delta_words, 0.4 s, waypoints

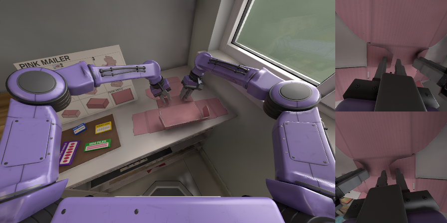R 97 465 484, -33 94 -9, 91 35 24, 26. L -4 465 459, 34 94 9, 91 -35 24, 26. Base. Head 0 52. Camera 499, 0 78 62, 100 0 0

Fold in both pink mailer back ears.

R right 19 up 29 away 5 tipaway 1 tipright 4 L left 19 up 29 near 5 tipnear 1 tipleft 4 open 1 B500500500
